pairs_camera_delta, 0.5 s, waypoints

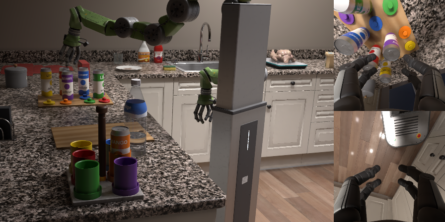R 210 49 2369, -3 96 27, -78 14 -61, 40, tips 18 -28 147, 18 28 146, -18 28 146, -18 -28 146. L -514 -256 2203, -27 91 33, -32 24 -92, 60, tips 18 38 146, 18 -37 146, -18 -38 146, -18 38 146. Base. Camera 1471, 3 -96 -26

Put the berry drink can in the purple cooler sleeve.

R: position x=-2 y=+0 z=+3 rotation rx=-0.1 ry=+0.0 rz=+0.0 grip=+1 thumb thumb_x=+0 thumb_y=+0 thumb_z=+0 index index_x=+0 index_y=+0 index_z=+0 middle middle_x=+0 middle_y=+0 middle_z=+0 ring ring_x=+0 ring_y=+0 ring_z=+0 | L: position x=-2 y=+2 z=+4 rotation rx=-0.1 ry=+0.0 rz=-0.1 grip=+1 thumb thumb_x=+0 thumb_y=+0 thumb_z=+0 index index_x=+0 index_y=+0 index_z=+0 middle middle_x=+0 middle_y=+0 middle_z=+0 ring ring_x=+0 ring_y=+1 ring_z=+0 | base forward=+0 left=+0 turn_left=+0.0
